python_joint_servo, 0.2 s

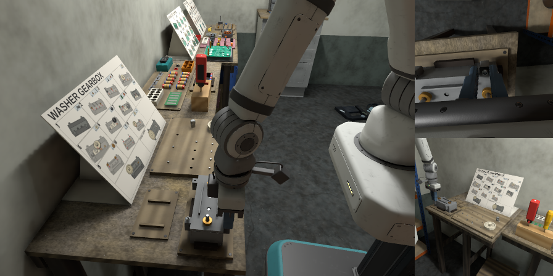R joints -31 34 122 0 24 26, 440 225 63, 0 0 -100, -8 100 0, 17. Torso joints 541. Base. Camera 429 581 517, 13 -81 -57, -99 -17 1
arm.servo_j([-0.537, 0.590, 2.124, -0.007, 0.426, 0.459])
arm.gripper.move(0.017)
torso.move(0.541)
base.move(0.000, 0.000, 0.000)

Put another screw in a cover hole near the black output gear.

arm.servo_j([-0.521, 0.546, 2.134, -0.006, 0.460, 0.443])
